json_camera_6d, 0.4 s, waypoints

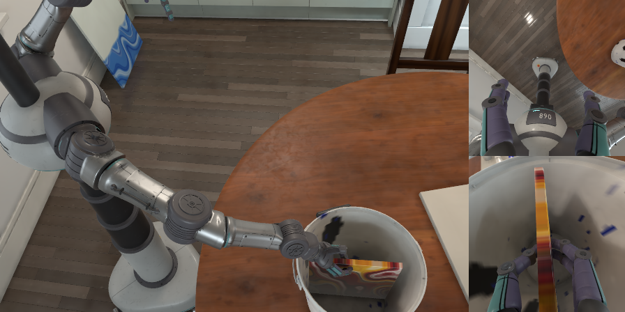R 253 247 948, 78 44 44, -15 82 -55, 7, tips 0 -11 95, 8 7 95, -8 7 96. L -170 -340 955, 9 57 82, 59 63 -51, 83, tips 0 50 96, 8 -49 97, -8 -49 97. Camera 1180, -9 -57 -82
{"right": {"position": [0.253, 0.247, 0.948], "rotation": [0.603, -0.370, -0.707, -0.145, 0.820, -0.553], "gripper": 0.007, "thumb": [0.000, -0.011, 0.095], "index": [0.008, 0.007, 0.095], "middle": [-0.008, 0.007, 0.096]}, "left": {"position": [-0.170, -0.340, 0.955], "rotation": [0.802, -0.529, 0.279, 0.590, 0.628, -0.506], "gripper": 0.083, "thumb": [0.000, 0.050, 0.096], "index": [0.008, -0.049, 0.097], "middle": [-0.008, -0.049, 0.097]}}

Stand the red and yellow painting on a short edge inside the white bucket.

{"right": {"position": [0.253, 0.246, 0.947], "rotation": [0.603, -0.370, -0.707, -0.145, 0.820, -0.553], "gripper": 0.010, "thumb": [0.000, -0.013, 0.095], "index": [0.008, 0.009, 0.095], "middle": [-0.008, 0.009, 0.096]}, "left": {"position": [-0.170, -0.340, 0.955], "rotation": [0.801, -0.529, 0.278, 0.591, 0.628, -0.506], "gripper": 0.083, "thumb": [0.000, 0.050, 0.096], "index": [0.008, -0.049, 0.097], "middle": [-0.008, -0.049, 0.097]}}
